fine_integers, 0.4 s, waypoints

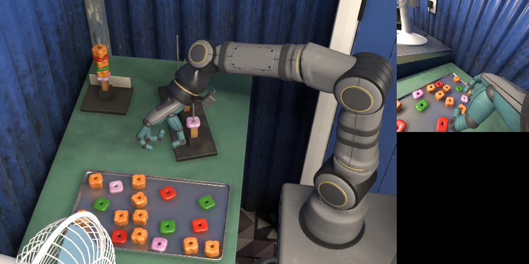R 442 7 928, -11 39 -91, 96 28 0, 24, tips 13 14 90, 13 65 92, 6 37 63. Base. Camera 260 753 1814, 10 -67 -74, -99 -14 0
44237,735,92825,-16762,-22227,-3531,2403,1326,1414,9014,1321,6462,9196,558,3692,6257,0,0,0

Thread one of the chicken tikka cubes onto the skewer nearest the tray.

47579,12204,82254,-18322,-21150,-3847,2418,1319,1400,9011,1294,6420,9194,559,3692,6267,11,-3,2
